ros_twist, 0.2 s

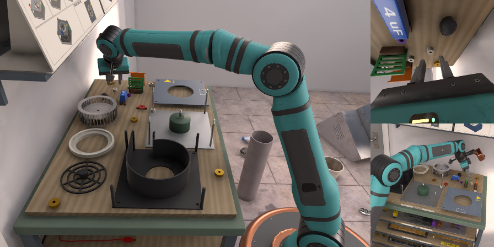R 868 -406 61, 18 -44 -88, 93 37 0, 34. Camera 528 585 560, 3 -83 -56, -99 -8 7

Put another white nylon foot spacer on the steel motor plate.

twist: {linear: {x: -0.003, y: 0.004, z: -0.066}, angular: {x: 0.03, y: 0.04, z: 0.00}}
gripper: {position: 0.034}
